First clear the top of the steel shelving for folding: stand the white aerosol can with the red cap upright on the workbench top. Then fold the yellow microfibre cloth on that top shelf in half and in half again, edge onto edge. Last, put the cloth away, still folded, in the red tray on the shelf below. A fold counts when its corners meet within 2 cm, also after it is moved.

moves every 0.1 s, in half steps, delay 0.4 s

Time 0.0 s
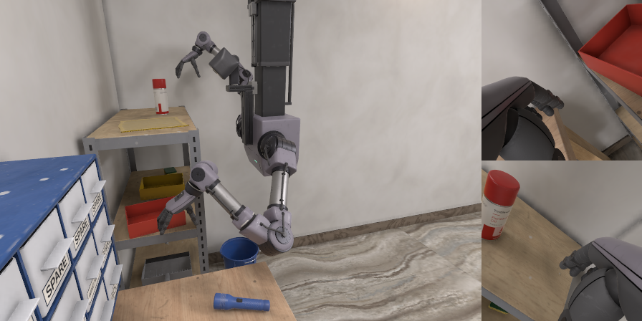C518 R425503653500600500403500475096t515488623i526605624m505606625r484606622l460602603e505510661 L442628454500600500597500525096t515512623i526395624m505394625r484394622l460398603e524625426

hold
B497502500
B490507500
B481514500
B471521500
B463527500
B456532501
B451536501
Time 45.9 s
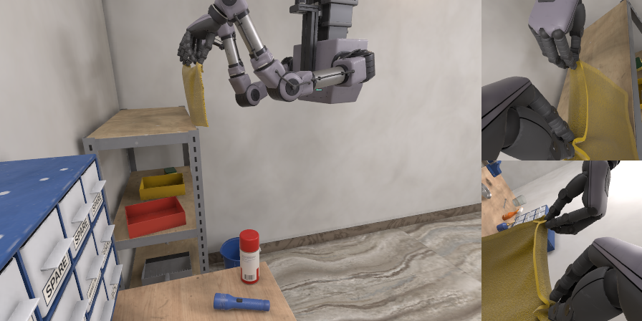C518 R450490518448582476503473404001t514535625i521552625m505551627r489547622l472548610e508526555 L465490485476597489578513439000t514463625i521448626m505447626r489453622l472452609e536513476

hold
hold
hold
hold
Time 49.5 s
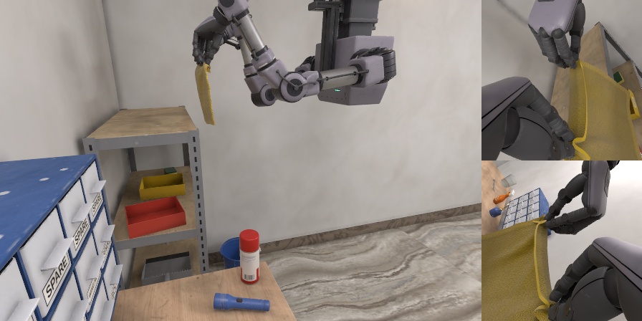C518 R462490529445582486485473405001t513535625i521552625m505551627r489547622l472548610e526526554 L471490492475597494566513426000t514462625i521448626m505447626r489453622l472452609e538513471

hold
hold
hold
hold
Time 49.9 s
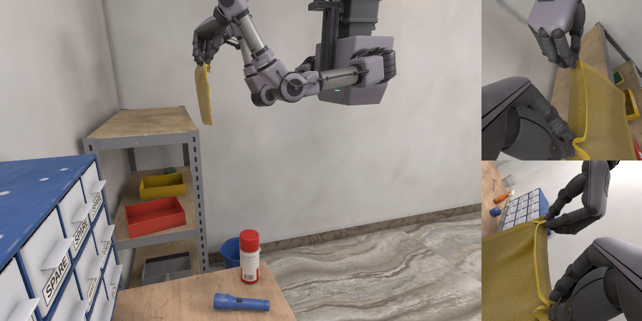C518 R462490529445582486485473405001t513535625i521552625m505551627r489547622l472548610e526526554 L471490492475597494566513426000t514462625i521448626m505447626r489453622l472452609e538513471

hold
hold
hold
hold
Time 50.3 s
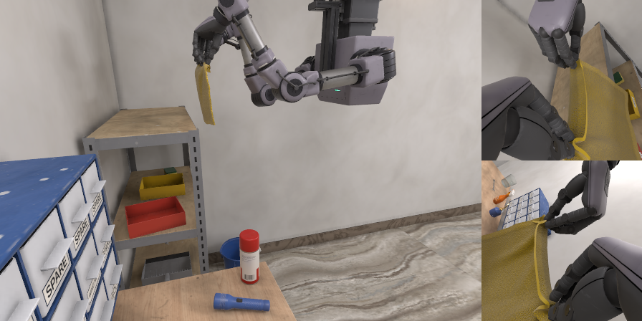C518 R462490529445582486485473405001t513535625i521552625m505551627r489547622l472548610e526526554 L471490492475597494566513426000t514462625i521448626m505447626r489453622l472452609e538513471

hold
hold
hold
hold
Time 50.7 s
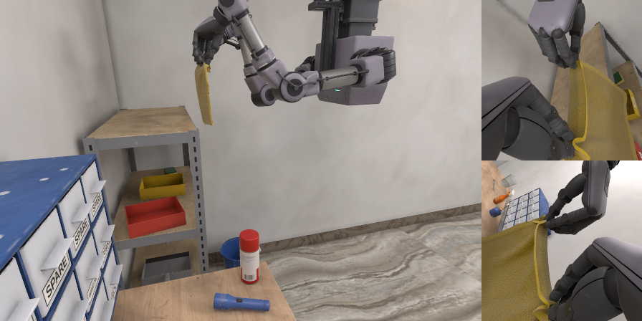C518 R462490529445582486485473405001t513535625i521552625m505551627r489547622l472548610e526526554 L471490492475597494566513426000t514462625i521448626m505447626r489453622l472452609e538513471

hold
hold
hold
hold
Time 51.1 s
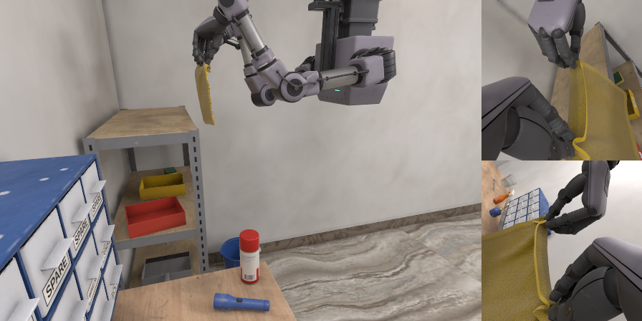C518 R462490529445582486485473405001t513535625i521552625m505551627r489547622l472548610e526526554 L471490492475597494566513426000t514462625i521448626m505447626r489453622l472452609e538513471

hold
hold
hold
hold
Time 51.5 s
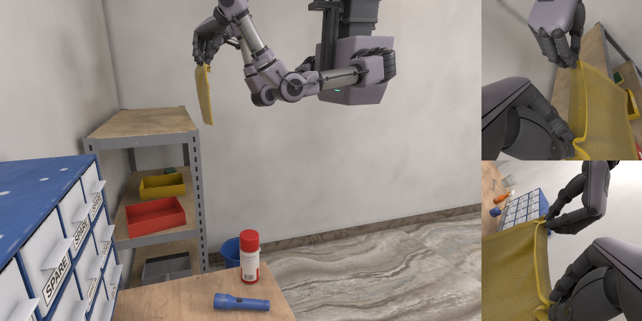C518 R462490529445582486485473405001t513535625i521552625m505551627r489547622l472548610e526526554 L471490492475597494566513426000t514462625i521448626m505447626r489453622l472452609e538513471

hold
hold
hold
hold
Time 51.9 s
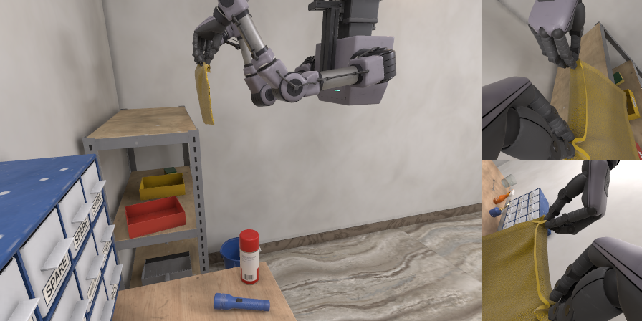C518 R462490529445582486485473405001t513535625i521552625m505551627r489547622l472548610e526526554 L471490492475597494566513426000t514462625i521448626m505447626r489453622l472452609e538513471

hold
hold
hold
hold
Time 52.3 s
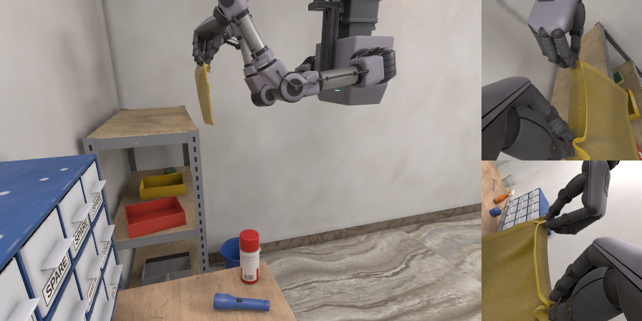C518 R462490529445582486485473405001t513535625i521552625m505551627r489547622l472548610e526526554 L471490492475597494566513426000t514462625i521448626m505447626r489453622l472452609e538513471

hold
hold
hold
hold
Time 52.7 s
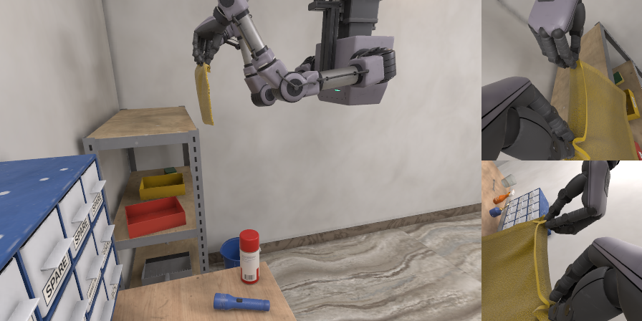C518 R462490529445582486485473405001t513535625i521552625m505551627r489547622l472548610e526526554 L471490492475597494566513426000t514462625i521448626m505447626r489453622l472452609e538513471

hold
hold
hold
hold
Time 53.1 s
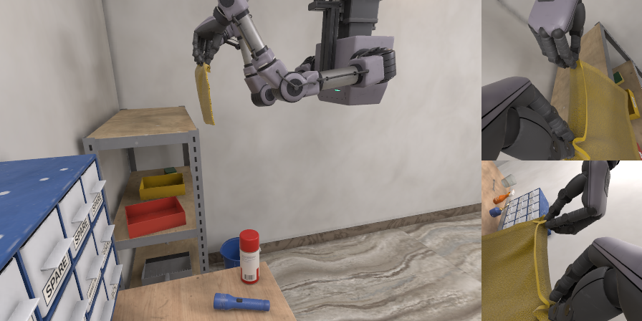C518 R462490529445582486485473405001t513535625i521552625m505551627r489547622l472548610e526526554 L471490492475597494566513426000t514462625i521448626m505447626r489453622l472452609e538513471

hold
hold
R498512499501500496500 L500514500
R496528499502500492500 L498528499
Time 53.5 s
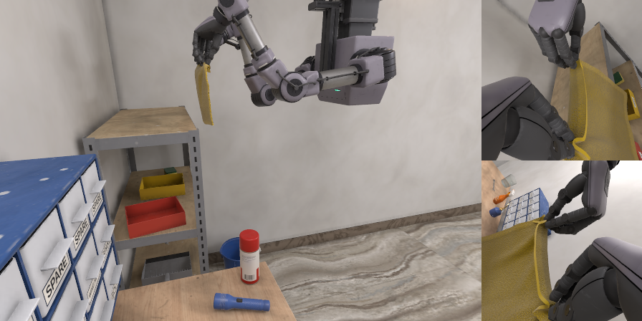C518 R462490529445582486485473405001t513535625i521552625m505551627r489547622l472548610e526526554 L471490492475597494566513426000t514462625i521448626m505447626r489453622l472452609e538513471

R490548497504500487500 L490548497
R479558494504500478500 L481560494
R458554488506500473500 L462556489
R436544483508500471500 L442546485
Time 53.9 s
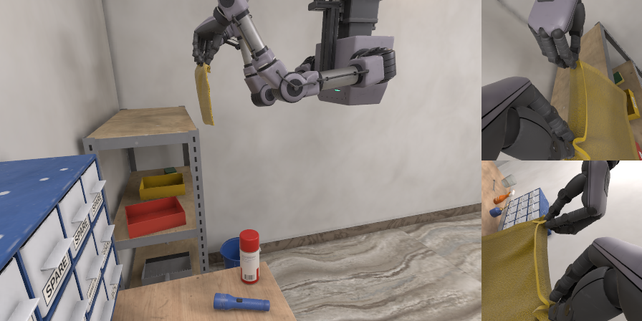C518 R462491528445583486485474405001t513535625i521552625m505551627r489547622l472548610e526526554 L471491492475597494566513426000t514462625i521448626m505447626r489453622l472452609e539514471

R424534482507500475500 L430536482499500502500
R422532481504500480500 L426534481498498506500
R426532481 L428534481497498510500
R430534482498502506500 L430534484496500513500
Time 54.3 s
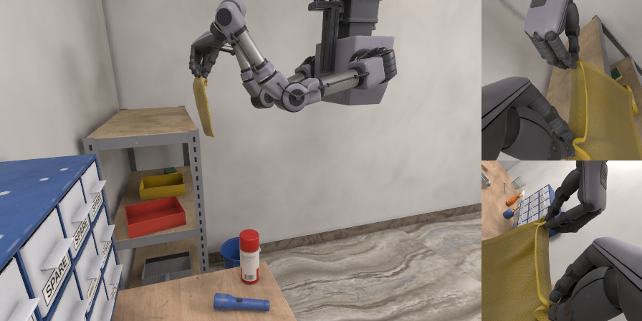C518 R457503527459590489481480404001t513535625i521552625m505551627r489547622l472548610e524528557 L466503491475597494566512426000t514462625i521448626m505447626r489453622l472452609e540520471

R428536481497502512500 L430538484495500517500
R430536484496500515500 L432536482495500517500
R436530485497500518500 L438530484494500519500
R444528484496500520500 L444526486496500520500
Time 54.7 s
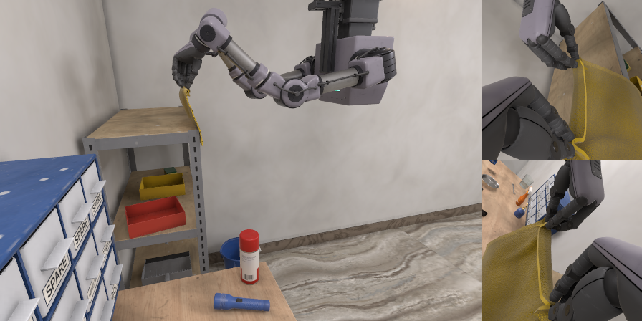C518 R442511523473596493479487403001t513535625i521552625m505551627r489547622l472548610e518517563 L451510487472596493566514426000t514462625i521448626m505447626r489453622l472452609e539517471

R454520487494500521500 L453522488496500522500
R463516491494500521500 L463516491494500521500
R474510495497500518500 L474512495495500517500
R485506496499500512500 L485506496497500512500
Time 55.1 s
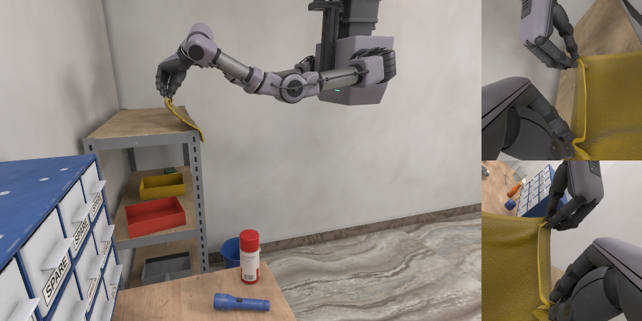C518 R427518520464593491480483404001t513535625i521552625m505551627r489547622l472548610e516512564 L436518483461592490564518425000t514462625i521448626m505447626r489453622l472452609e539513471

L492502498
R496500499
R498500499
hold
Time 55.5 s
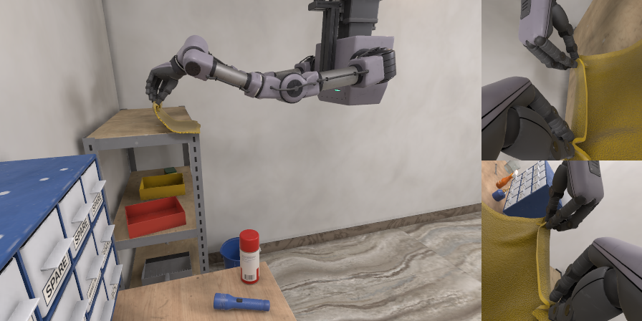C518 R418522517452587488483477404001t513535625i521552625m505551627r489547622l472548610e516513565 L428522481449585487561524424000t514462625i521448626m505447626r489453622l472452609e539514471

hold
hold
R506502502499500496500 L506502502501500496500
R512506503501500490500 L512506503503500490500
